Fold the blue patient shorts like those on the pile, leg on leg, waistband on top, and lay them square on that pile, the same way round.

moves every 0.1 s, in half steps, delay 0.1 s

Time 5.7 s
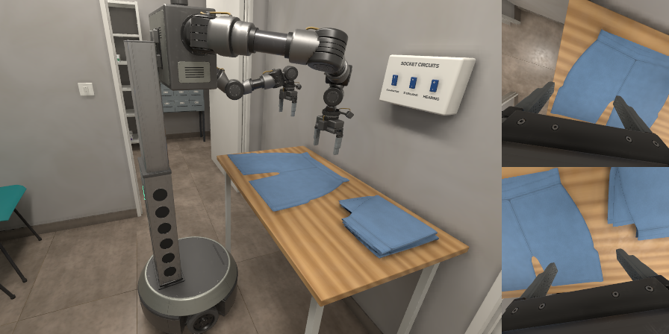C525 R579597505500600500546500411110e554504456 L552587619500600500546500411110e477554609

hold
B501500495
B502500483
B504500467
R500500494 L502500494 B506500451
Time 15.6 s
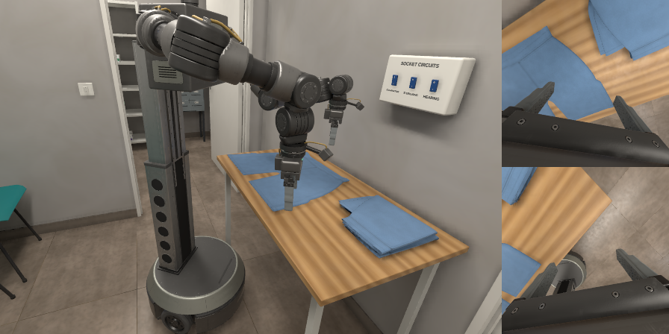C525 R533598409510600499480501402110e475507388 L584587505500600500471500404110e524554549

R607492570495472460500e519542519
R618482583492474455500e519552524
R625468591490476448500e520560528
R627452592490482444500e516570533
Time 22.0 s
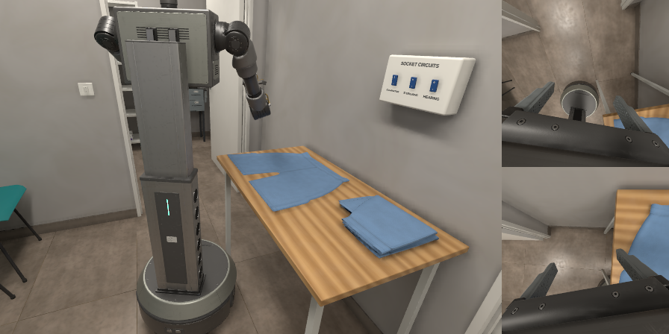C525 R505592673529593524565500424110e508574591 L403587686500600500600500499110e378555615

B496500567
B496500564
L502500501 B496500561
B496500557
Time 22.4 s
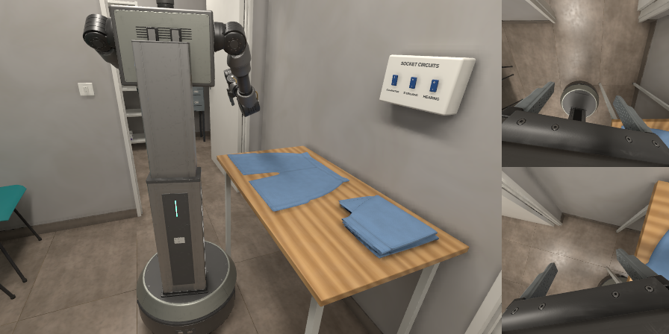C525 R475592685524593529579500438110e494574606 L373587678500600500598500519110e362555604

B497500552
R503498499 B497500548
R503500499 L502498501 B497500544
B497500539
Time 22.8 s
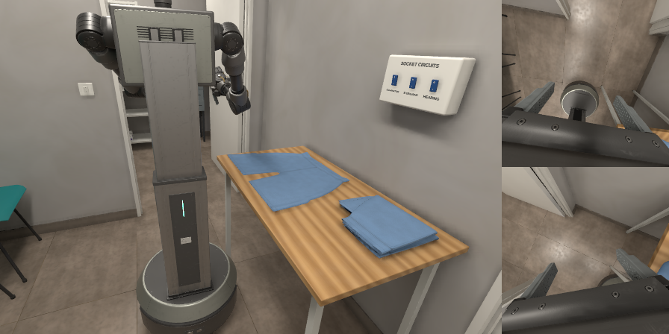C525 R449592691518593533588500452110e482574615 L349587667500600500594500535110e351555594

B498500536
B498500532
B498500526
R502500501 L502500501 B498500521
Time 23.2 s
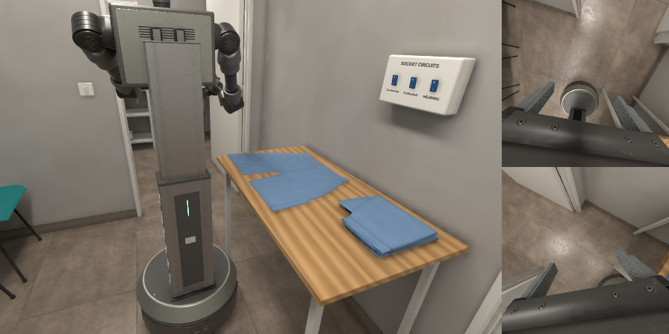C525 R436592692516593534591500459110e474574620 L338587661500600500591500542110e345555586

B499500516
R504500499 L504500501 B499500512
B500500507
B499500502
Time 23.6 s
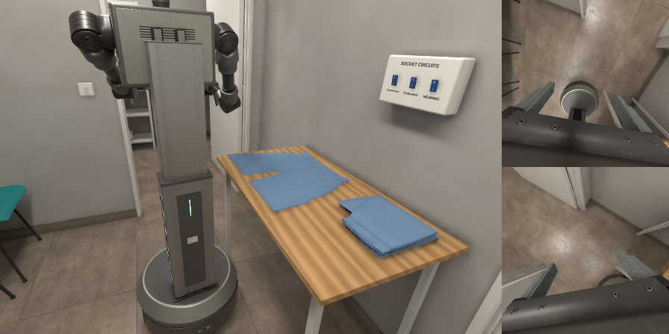C525 R430592692514593535593500463110e470574622 L333587657500600500589500546110e343554583

B494500500
B486500499
B477500500
B468500501
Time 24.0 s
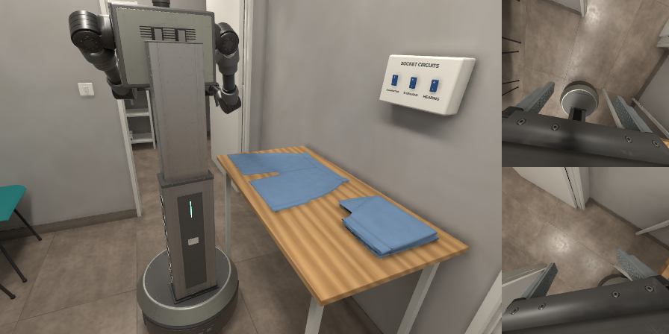C525 R434593687515593534593499462110e473574617 L337588652500600500589500545110e346554579

B460500503
B453500503
B446500502
B441500501
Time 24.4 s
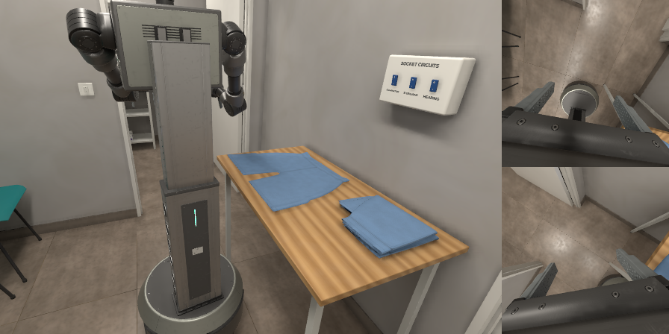C525 R442592670514593535593500463110e482574599 L345588635500600500589500545110e355554561

B437500501
B433500501
B432500500
B430500500
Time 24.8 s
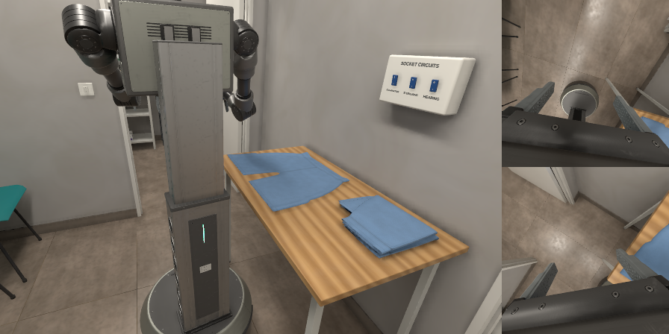C525 R457592641514593535593500463110e495574573 L360587606500600500589500546110e368554535

B431500500
B432500500
B434500500
B437500500
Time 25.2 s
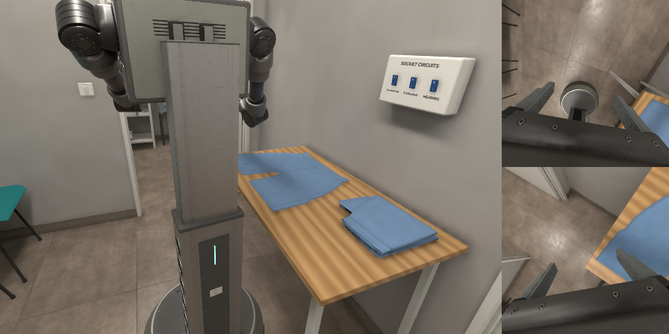C525 R470592615514593535593500463110e508574547 L373587580500600500589500546110e382554509

B442500500
B449500500
B455500500
B463500500
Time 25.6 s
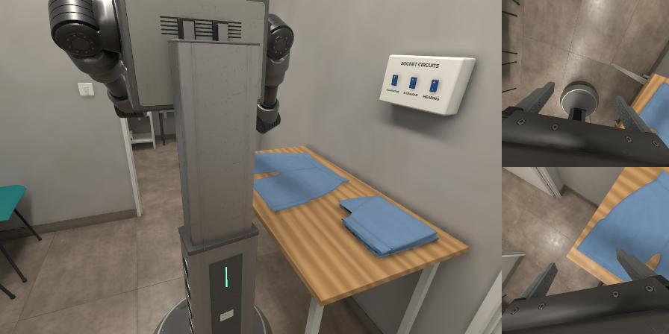C525 R479592597514593535593500463110e519574526 L382587562500600500589500546110e392554488

B471500500
B479500500
B488500500
B496500498
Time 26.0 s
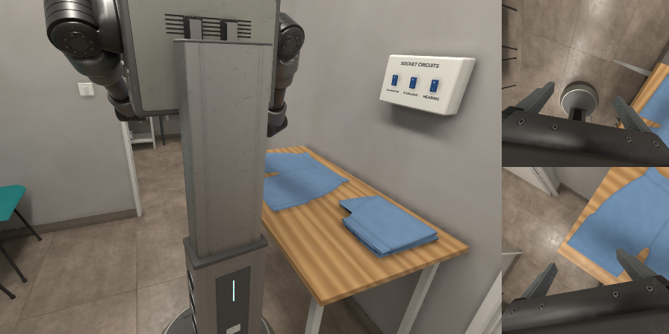C525 R483592588514593535593500463110e523574518 L387587553500600500589500546110e396554479

B500500490
B501500478
R504500501 L504500501 B501500466
B500500456
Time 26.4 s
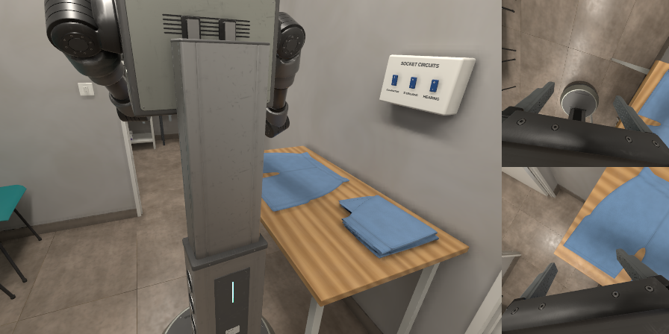C525 R491592588516593534591499458110e528574515 L393588558500600500591500541110e400554484

L507496498 B500500447
R503500497 B500500439
R501500498 B500500432
R502500501 L501500503 B500500428
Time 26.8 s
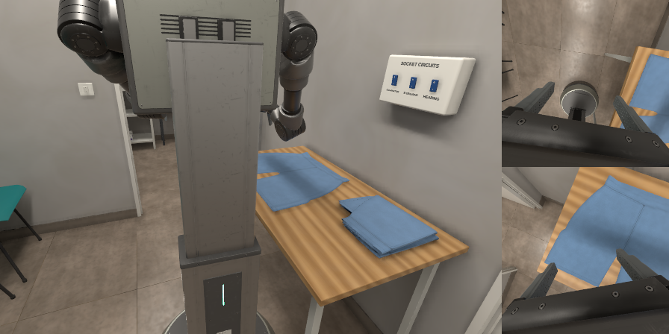C525 R522592581522593531582500442110e545574503 L420587570500600500597500524110e412554495

L502500501 B500500424
B500500422
B500500421
B500500424
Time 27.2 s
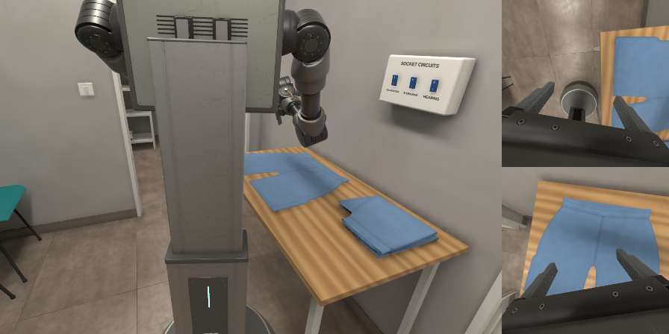C525 R559592565528593525566500425110e562574484 L456587578500600500600500501110e432554507

B500500427
B500500431
B501500438
R498500499 B501500447
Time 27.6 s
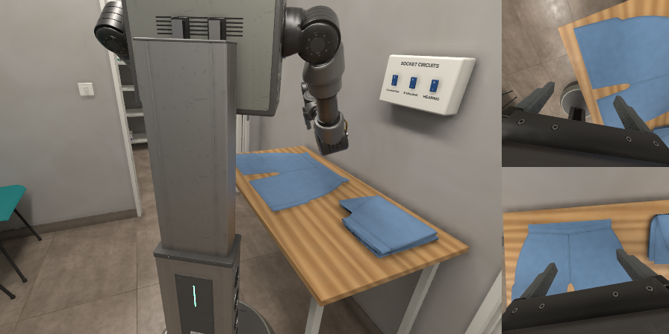C525 R587592544533593518549500413110e573574464 L489587578500600500598500480110e450554514

B500500456
L496500501 B500500467
R496498501 B500500478
R495498502 B500500489
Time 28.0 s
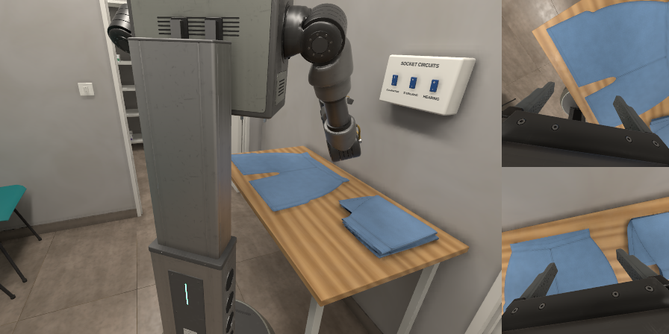C525 R600592531535593515539500408110e577574453 L506587575500600500595500469110e460554516

L495500502
hold
R499500502
hold
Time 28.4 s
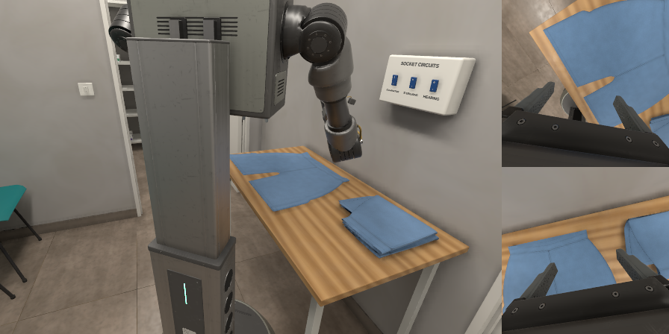C525 R599592531535593514539500408110e577574453 L506587575500600500595500469110e461554516

hold
hold
R500504500 L500504500
R500516500e500516500 L500516500e500516500
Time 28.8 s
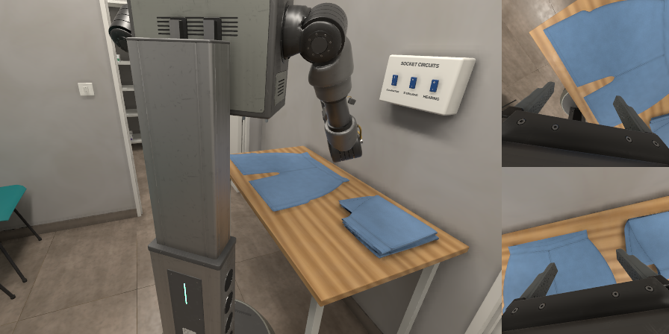C525 R599592531535593515539500408110e577574453 L506588575500600500595500469110e461554516

R498532499e500534500 L498532499e500534500
R500544500e500544500 L500544500e500544500
R500552500e499546497 L501552503e498546499
R500552500e499546497 L500552500e498546499
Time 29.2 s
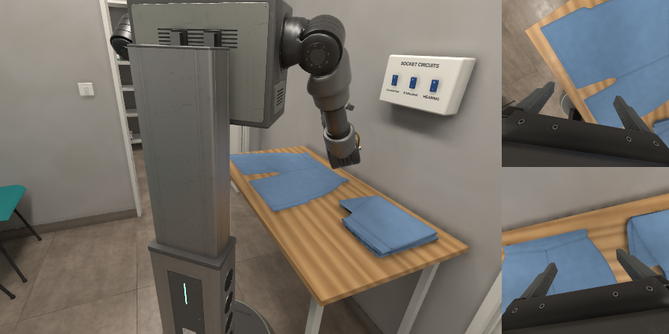C525 R599602531535593514539500408110e577583452 L506597575500600500595500469110e460563516

R500544500e500542500 L498544499e500544500
R500540500e500540500 L498540499e500542500
R498540499e500540500 L500540500e500540500
R498538499e500540500 L500538500e500540500
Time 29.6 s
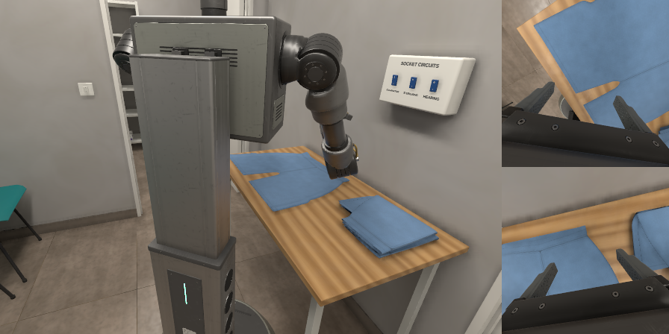C525 R599611531535593514539500408110e577592452 L506606575500600500595500469110e460572515

R500538500e500540500 L500538500e500540500
R502538501e500540500 L500538500e500540500
R500538500e500540500 L500538500e500540500
R500532500e501538503 L500532500e502538501
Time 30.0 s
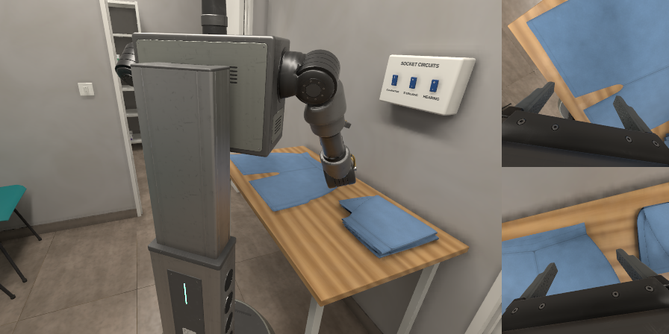C525 R599620531535593515539500408110e577600452 L506615575500600500595500469110e460581515

R498520499e502530505 L500520500e502530501
hold
hold
R501498498
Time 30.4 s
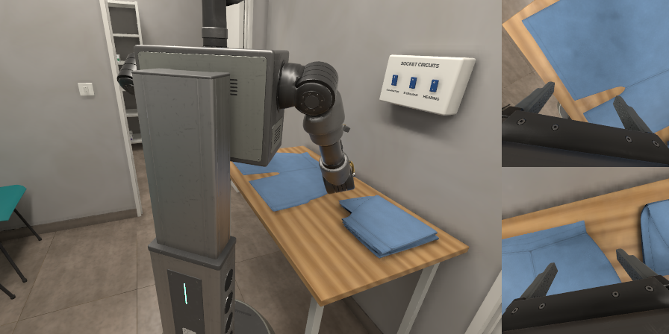C525 R599622531535593515539500408110e578604453 L506617575500600500595500469110e461584516

hold
hold
hold
L501498503502500501500
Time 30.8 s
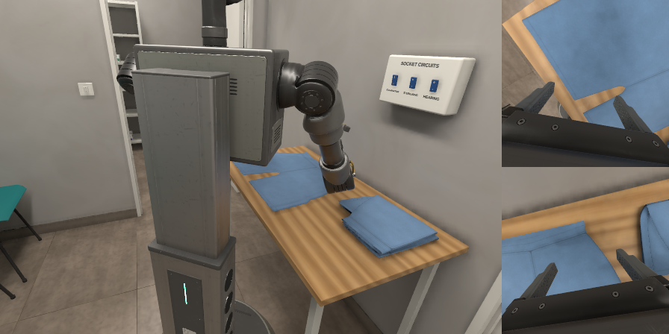C525 R599622531535593514539500408110e578604453 L506617575500600500595500469110e461584516

L506496506508502501500
L514492513515504499500
L521488518522504499500
L528484522528506499500
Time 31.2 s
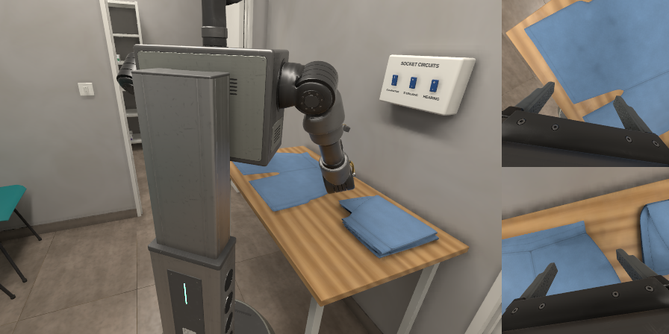C525 R599622531535593514539500408110e578604453 L509616578500599510594503467110e460584516

L536480523532510498500
L546476520535512497500
L558472516540516495500
L571472508543522491500
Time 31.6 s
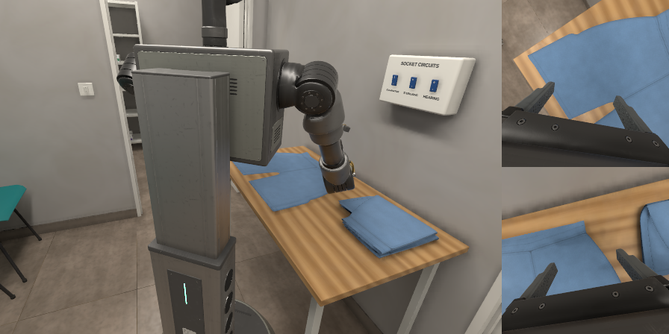C525 R599622531535593514539500408110e578604453 L521610582505592539591512459110e459584517

L580474494542526489500
L591478476540532488500
L598486455539538486500e484502509
L601498433535544484500e479502512
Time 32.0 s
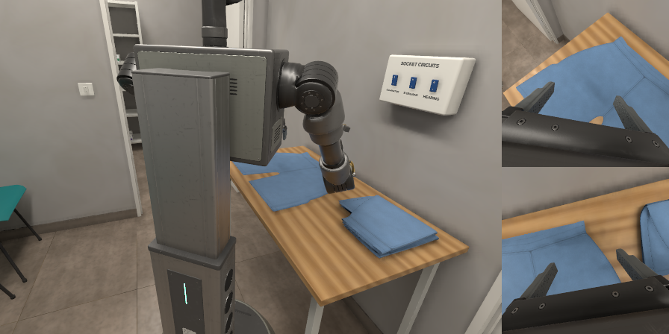C525 R599622531535593514539500408110e578604453 L541606576526575561580519443110e456585518

L600514405527550484500e480504508
L598528375518554483500e484504505
L599530333507558479500e494496506
L595518304493556478500e512484508
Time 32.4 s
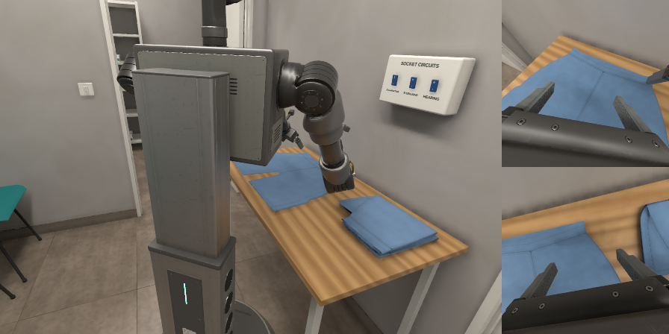C525 R599622531535593514539500408110e578604453 L559611551554564555558519421110e453585520

L579504294479548480500e531470508
R500500500 L553498309473538486500e540462507
L526502325470532496500e542458506
L501512337469526504500e545456505
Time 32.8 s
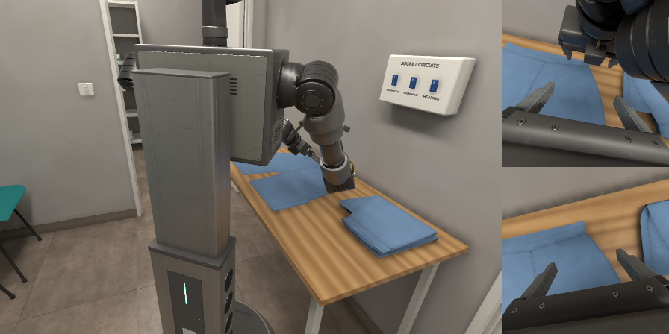C525 R599622531535593514539500408110e578604453 L572612506573565522531497405110e461577522

L477522357472522514500e544456502
L459532374475518519500e540456499
L445538396479512524500e539456498
L433542418484506528500e539456497
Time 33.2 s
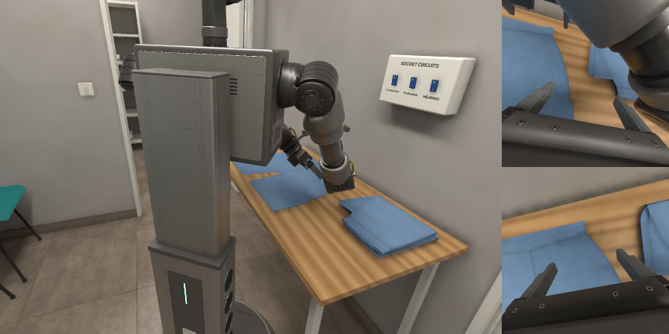C525 R599622531535593514539500408110e578604453 L562620481564577502522485404110e469568522

L426544439489502532500e538458494
L423542461493498532500e532462492
L423536478498496531500e530462493
L425532491502492530500e528466493
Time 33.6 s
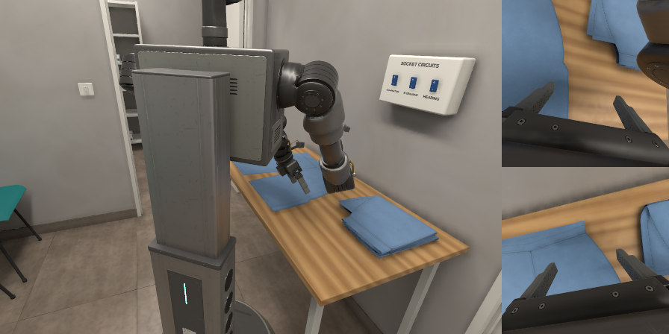C525 R599622531535593514539500408110e578604453 L545629473545589500527487405110e475561521

L432526502504490527500e524472491
L440518509505490523500e520476492
L449514512508492520500e519478494
L459510514507492515500e515482493
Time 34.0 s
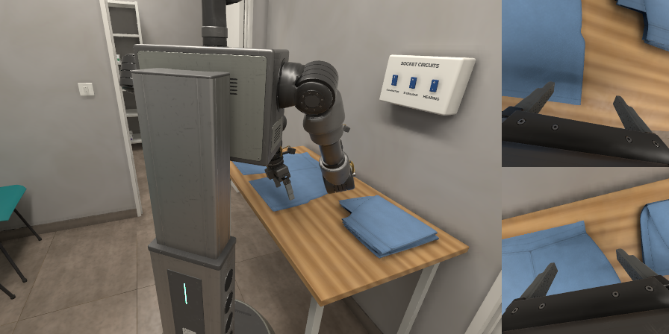C525 R599622531535593514539500408110e578604453 L534633474532595506534495406110e479556520

L469506511507494511500e512484496
L478504509506496508500
L489502507
hold
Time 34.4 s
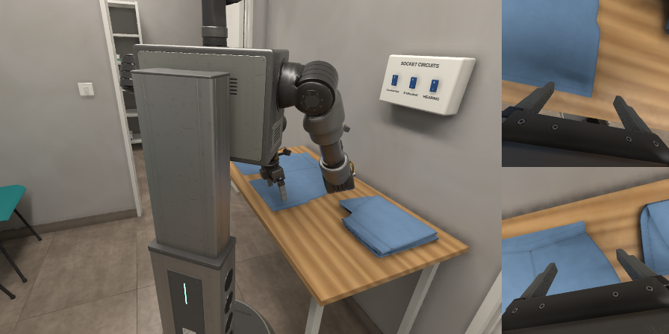C525 R599622531535593514539500408110e577604453 L529634476526596510537500407110e481553519

hold
R516514510498500506489 L501506498500500500492
R532528517496500511477 L501514496500498500483
R539534522495502515500 L503518497
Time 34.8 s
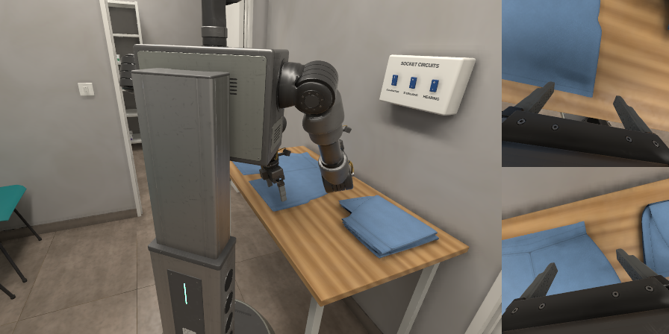C525 R603625533531594513539500408103e576604455 L529635476525596510538500407100e481555519

R541532522493502514473 L503516497500500500485
R539532522494500513500 L503516497
R537530521495500513489 L503516497500500500492
R538532519495502513500 L501516496
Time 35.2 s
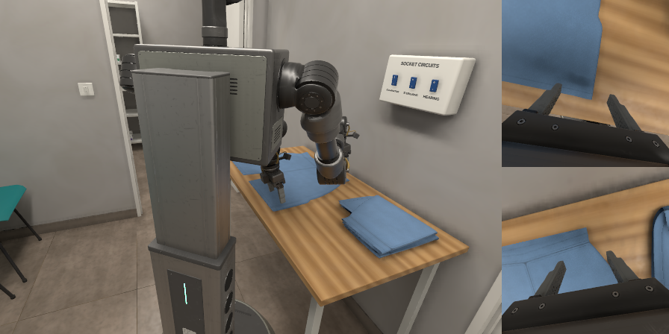C525 R612633538519598508538500407065e574600463 L530639475525596511538500407077e481557518

R536530519495502513496 L501516496499500502491
R525528515496500511500 L503516497
R514526509497500508495 L503516497498500499492
R511526504499500504500 L501514498
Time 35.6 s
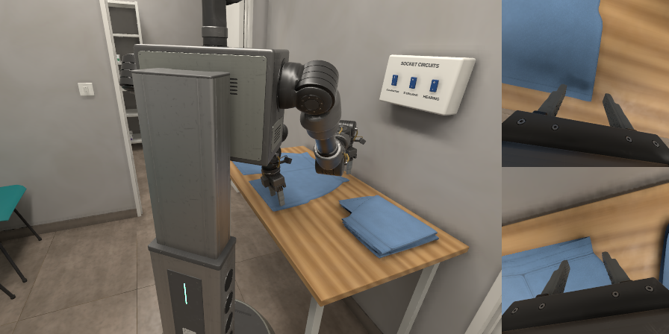C525 R617639541512599505537500407056e574595470 L530643475524596510538500407061e481560517

R511526504499500504496 L501514498500500500492e494520494
R511526506498500506500 L501516496e492528491
R509524505498500506500 L503518497e492528491
R506522502 L501516498e494520494
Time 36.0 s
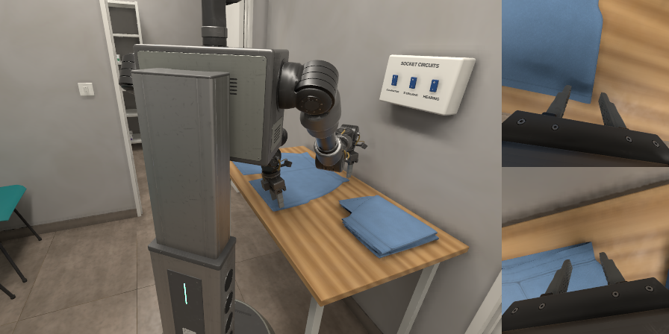C525 R619645542508600503537500407052e575592473 L531647474524597510538500407053e479565515

R504516501 L500512500e495512496
R500514500 L500512500e493514496
R500514500 L500512500e491518495
R498516499 L498512499e492516497
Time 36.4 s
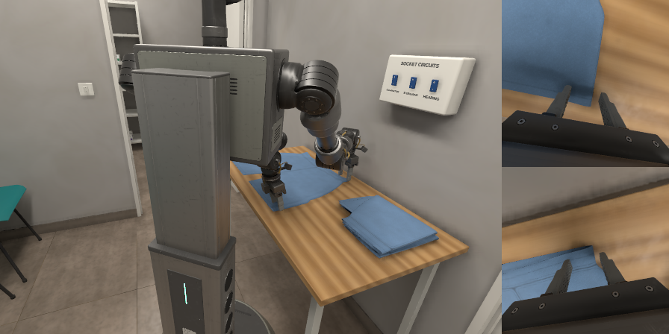C525 R620649542508600503537500407052e576592474 L531649474524596510538500407053e478568514

R500516500 L498512499
R500516500 L500512500
R500514500 L500510500
L500508500
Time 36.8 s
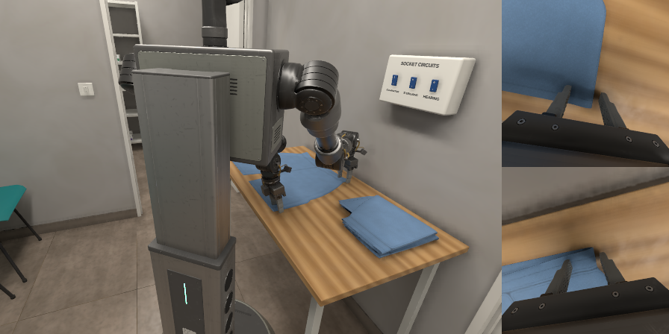C525 R620652542508600503537500407052e575592474 L531651474524596510538500408052e477570514

hold
hold
R500504500
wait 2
R501506498 L500506500
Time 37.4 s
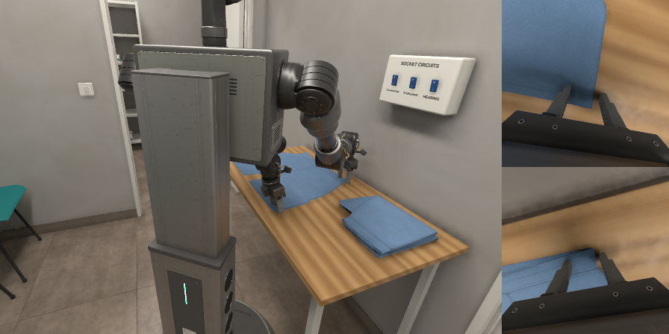C525 R620652542508600504537501407052e575592474 L531651474524596510538500407053e477570514

R501508498
L500508500
R500508500
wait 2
R500506500498500499496 L499506502497500501495
R499504504498500499491 L499504504497500501491
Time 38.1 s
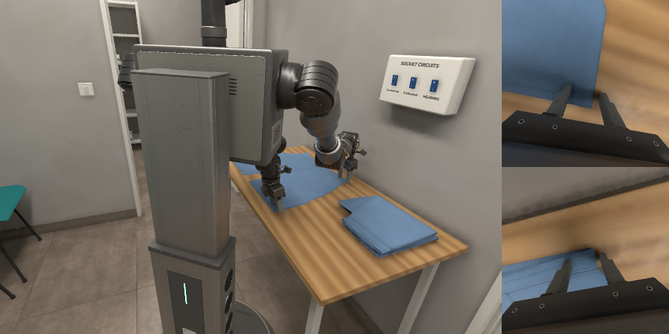C525 R620652542508600504537501407052e575592474 L531651474524596511538501407053e477570514

L498504506
R497504503498500499496 L498504506498500499495
R497504503 L498504506
R498504506498500499495 L498504506498500499496
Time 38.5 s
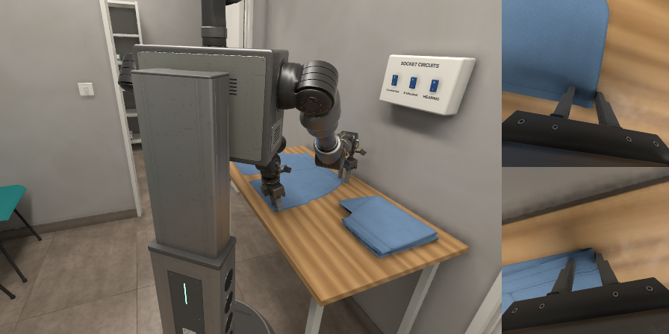C525 R619652543508600504537501407039e575591474 L530651475524596511538501407039e477570514

R498504506 L497504508
R498504506500500500496 L497504508498500499495
R498504506 L497504508
R498504506498500499496 L498504506500500500496
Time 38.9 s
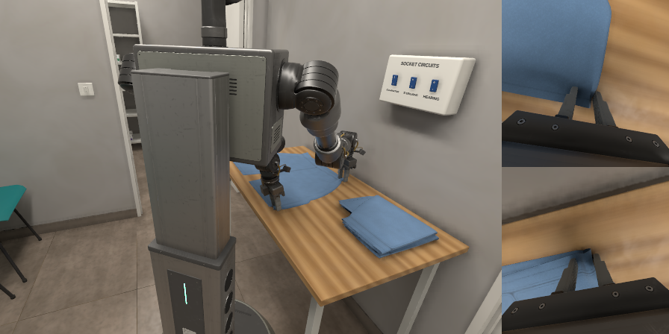C525 R619652544508600504537501407030e575591475 L530651476525596510538500407029e475570516

R498504506 L497504508
R498504506500500500495 L498504506499500502495
R498504506 L497504508
R498504506500500500496 L498504506500500500496
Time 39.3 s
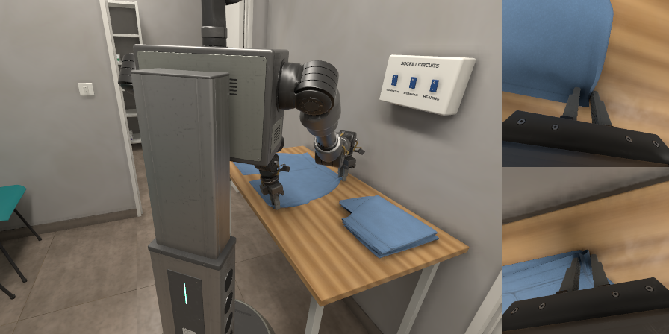C525 R618652545508600504537500407021e575590476 L529651477524597510538500407020e475569516

R498506506 L496504507
R498506506500500500495 L496504505498500499495
R497504508 L497504508
R497504508500500500496 L497506508499500502495
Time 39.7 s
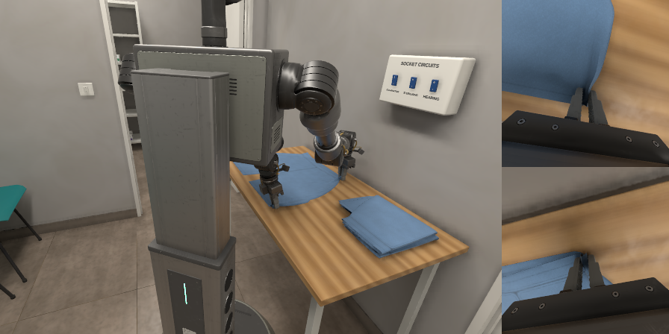C525 R618652546508600504537500407012e575589477 L529651478525596510538500407013e474569517

R497506508 L497506508
R498504506 L496506507
R498504506 L496506507
hold
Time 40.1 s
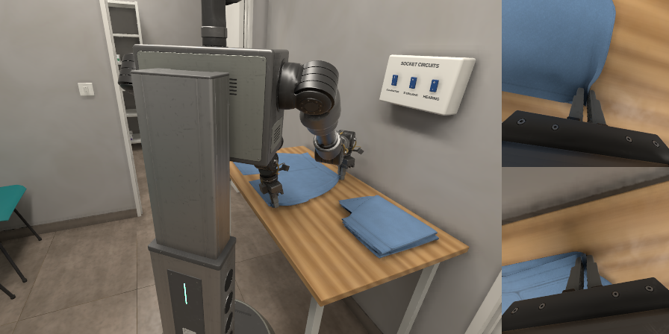C525 R618652547508600504537500407007e575588478 L529651479524597510538500407008e474569518

L497506503500500500500
hold
hold
hold
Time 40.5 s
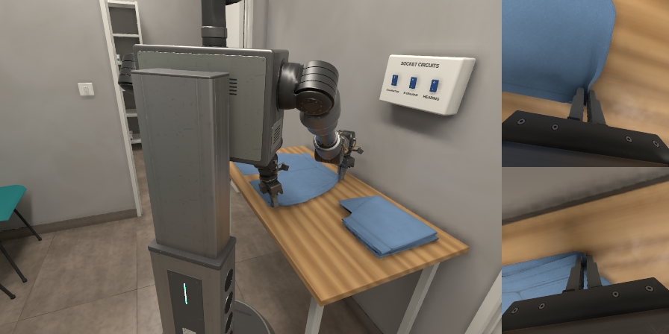C525 R618652547508600504537500407007e575588478 L529651479525596510538500407008e473569518

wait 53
R499494504 L496490505
R498484506 L495476509498500499500
R497480509503500499495 L495468513
R495478509 L492462516496500499495
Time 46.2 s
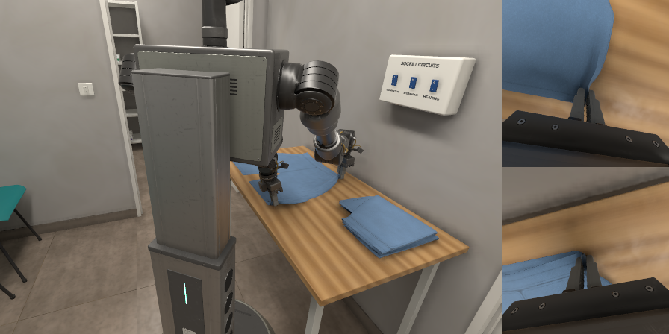C525 R617650548508600504537500407007e575588478 L528648481525596509538499407006e473567520

R494476511503500499500 L491458520e491468526
R495474513503500499500 L490456522496500499500e493452532
R495474515504500499500 L489454526e495440534
R494474517 L488454530496500501500e488444536
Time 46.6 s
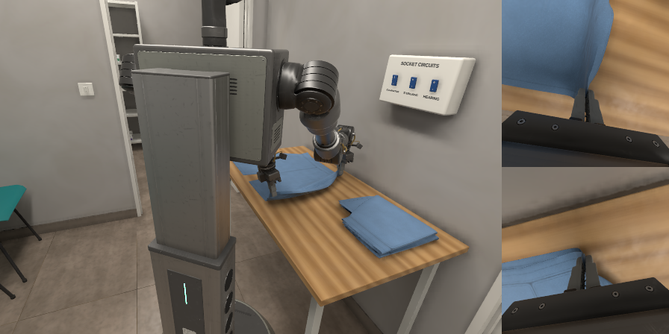C525 R616644551509599507537503407004e574588479 L526638486526596507538496407004e471557527

R492472518503500499500 L487452532494500500500e483438537
R491472520504500499500 L486452533494500498500e479438535
R493472521505500498500 L483450537496500499500
R493472521505500498500 L483452537494500498500
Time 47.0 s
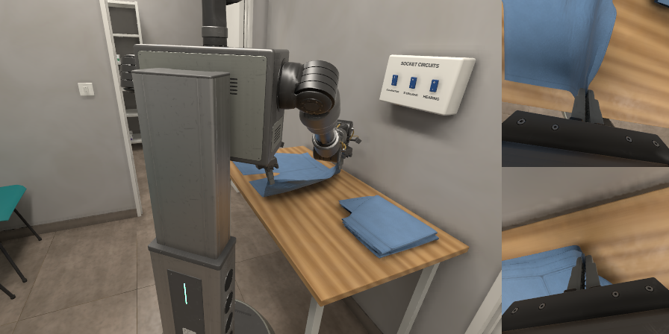C525 R615639554509599509537505407004e573586481 L523628492527596504538493408004e466545535

R490472524 L485452539494500498500
R490474524504500499500 L484452541494500498500
R490474524504500499500 L483454543494500498500
R490474524505500498500 L481456542494500498500
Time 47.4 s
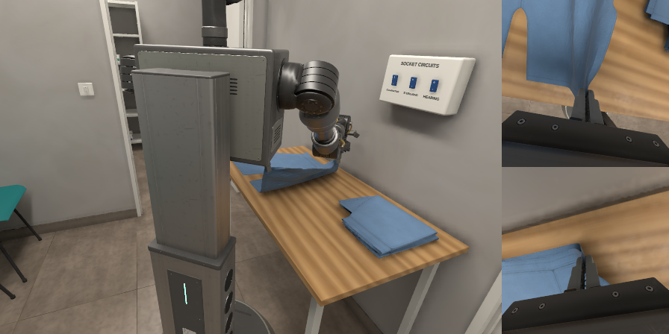C525 R613633559511599512537507408004e573584483 L520618501528596500538489408004e456538542

R489474526505500498500 L483454545496500499500
R489476526507500498500 L481456544496500499500
R491474526 L482458547494500498500
R491476526504500499500 L482460547494500498500
